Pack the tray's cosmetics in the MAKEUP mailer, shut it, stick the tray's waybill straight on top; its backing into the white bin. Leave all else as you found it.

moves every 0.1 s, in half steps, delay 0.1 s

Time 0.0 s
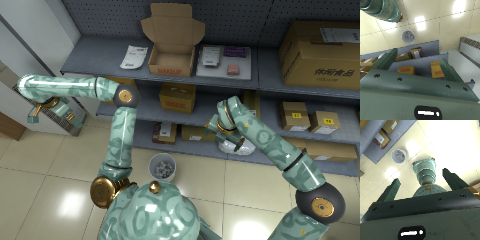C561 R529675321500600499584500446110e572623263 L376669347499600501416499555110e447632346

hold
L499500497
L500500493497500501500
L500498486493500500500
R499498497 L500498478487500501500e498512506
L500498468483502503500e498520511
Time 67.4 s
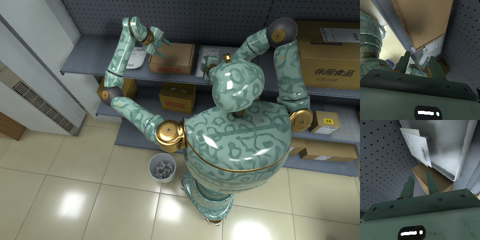C561 R523691442486540591486590458031e574610390 L477664437561576522551441562042e418665372

R523522477510530478500e446530502 L496466485512536475495
R522520479509528480500e446530497 L496466485514532473500
R519516479508524481500e451526493 L497464483515532471500
R513510485505516486500e471520500 L495462482516532472500
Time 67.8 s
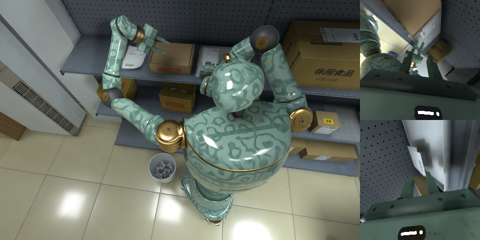C561 R527695438511534594494594467031e563616389 L476656434580559510551424542037e418667371

R506504492502508494500e488514507 L495462482519530472500
L495462482519528469500
R502500501 L491458482520528467500
L489458480521526469500
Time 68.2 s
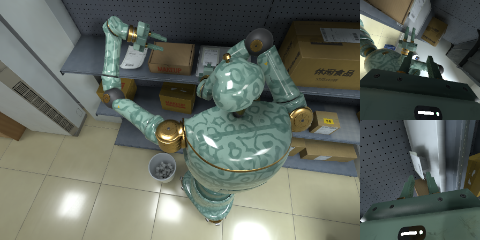C561 R528696437515533593495594468031e562618390 L474649430591541499540411522037e418668372

L489456478521522469500
L489456478520520467500
L489460480518520471500
L493474488511512481500
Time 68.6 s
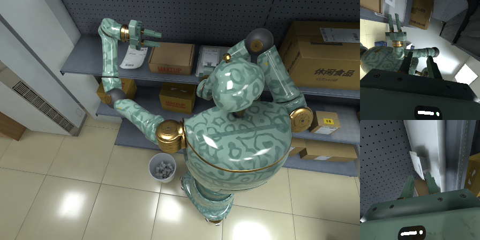C561 R528696437515533593495594468031e562618390 L471639426597519488519402502037e419671373

L497488493506504492500
L499496497
hold
hold
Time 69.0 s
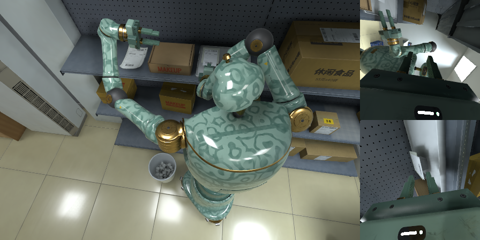C561 R528695437515533593495594468031e562618390 L470637425598513485513401498037e420672374

hold
R506514516e509520526
R511526534e519538550
R513522538e527540552
R509512533500500500500e532534546
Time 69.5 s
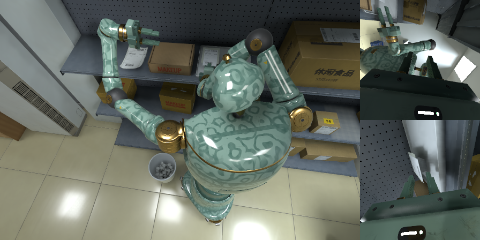C561 R529698440515533593495594468031e564622396 L470637425598513485513401498037e420672374

R506504526e530528538
R506500523e525520527
R503500514e513510513
R502500504e502504504
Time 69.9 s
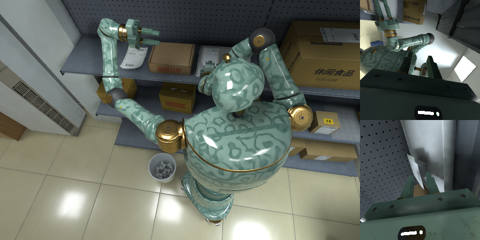C561 R531700448515533593495594467031e571628404 L471637425598513485513401498037e420672374

Re500500500
R499498497500500500479
hold
hold
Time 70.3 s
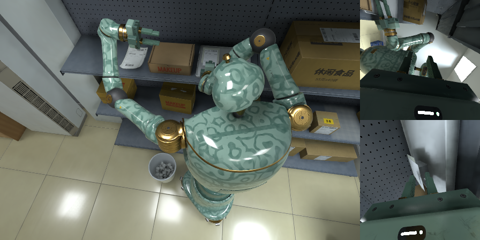C561 R531700448515533593495594467009e571628404 L471637425598513485513401498037e420672374

hold
R501498498
R500486500e513504509
R502474501500500500491e526506515
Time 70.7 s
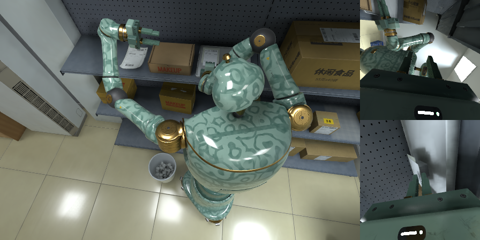C561 R530699448515533593495594468009e572628405 L470637425598513485513401498037e420672374

R502470504e527500511
R504472505
R501476506
R501482503
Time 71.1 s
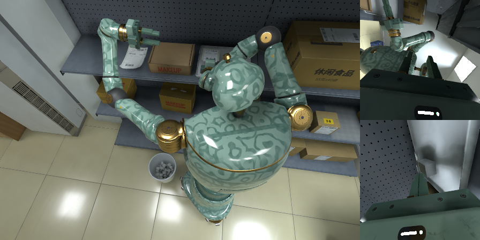C561 R531694449515533593495594467000e576628406 L471637425598513485513401498037e420672374

R502490501
hold
hold
hold
R497472491502496501500 L501498498500502500500
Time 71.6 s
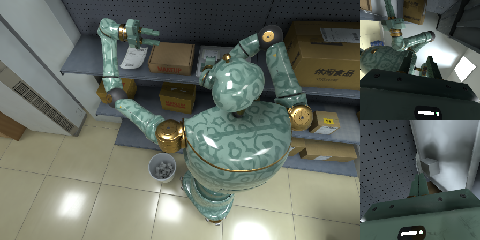C561 R531692449515533593495594467000e577627406 L471637425598513485513401498037e420672374

R494448484503492502500
R491452482505482503500 L501498498
R484468482508472506500
R481478485509468508500
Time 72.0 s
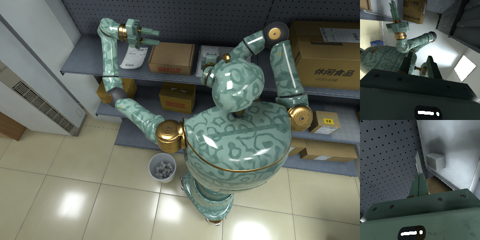C561 R529683446505530595496595470000e584622405 L470637425598513484513401498037e420671375

R483480486509466508500
R484482484510466507500
R484482482510466507500
R484480482510468507500
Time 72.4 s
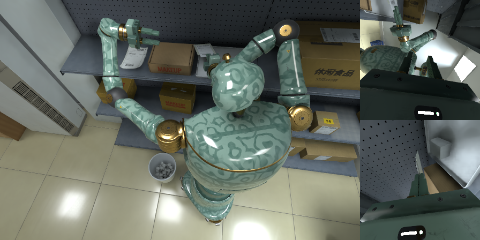C561 R525680443482524595497597475000e591623407 L470637425598513484513401498037e420671375

R485480483510468507500
R485482483510468507500
R485484483512466508500
R484484482510466510500 L501500498
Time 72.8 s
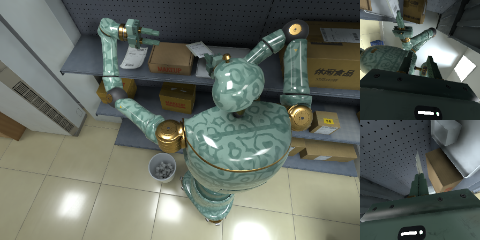C561 R522676439458516589497598481000e601624409 L470637425598513484513401498037e420671375

R485482480509466508500
R485480480510468507500
R486480478512468508500
R486482478512466508500
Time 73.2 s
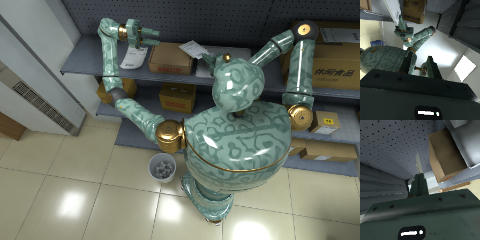C561 R518671435434505575495599489000e612627409 L471637425598513484513401498037e420671375

R486480478512466508500
R487480477512468508500
R486480474512468508500
R486480474510468510500
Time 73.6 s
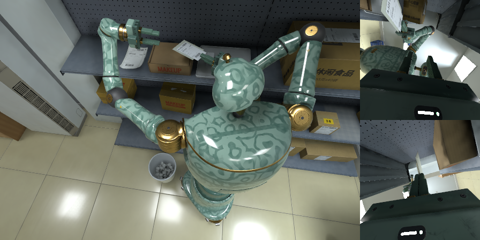C561 R515668430419496559491599494000e618628409 L471637425598513484513401498037e420671375

R486478474510466510500
R488478472512466508500
R489478470512468508500
R489476470513470509500e512514503
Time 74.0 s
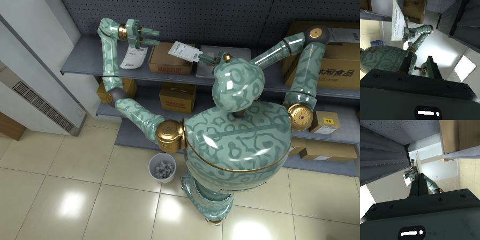C561 R512663424407485533484599500000e625633409 L471637425598513484513401498037e420671375

R489478473510472510500e507512505
R492486480507480505500e501510503
R497494491503492502500
hold
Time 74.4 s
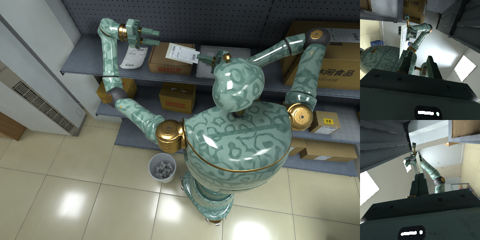C561 R510659419404479516479598503000e626635410 L471637425598513484513401498037e420671375

hold
hold
hold
R499500497500498493500 L504528498
R499498497499496487500 L507560497
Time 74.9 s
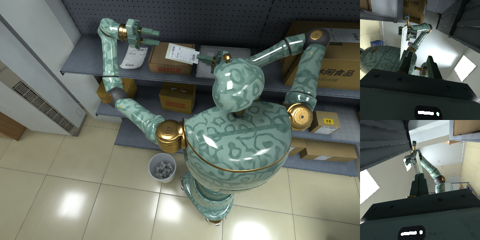C561 R510659419403479515479598503000e626634409 L471637425598514484513401497037e420673374

R501498498498498489500 L504570498
L507564497500500500494
R500498500499500497500 L518548495
L528526495500500500495
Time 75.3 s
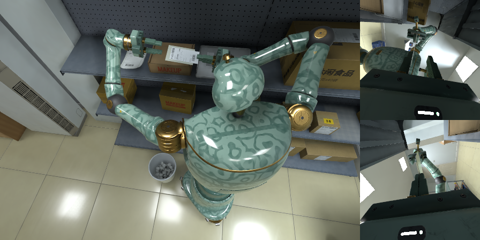C561 R510659419402486514486599502000e627631407 L472652425598513484513401498031e418682370

L533512494
L532506495
R501500498 L519502496
hold
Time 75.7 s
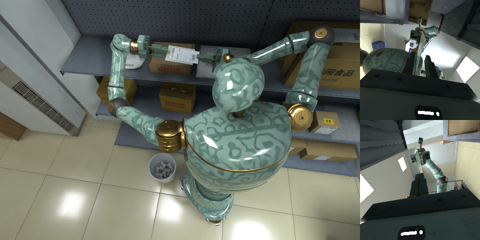C561 R510659419402486514486599502000e627631407 L479655424598513484513401498026e419684370

hold
L498498499500500500474
hold
hold
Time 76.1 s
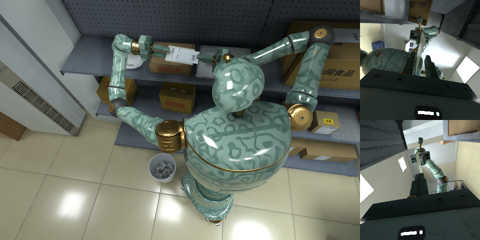C561 R510659419402486514486599502000e627631407 L479655423598513484513401498005e419684370

L501500498
hold
hold
hold
L508500498501500516500
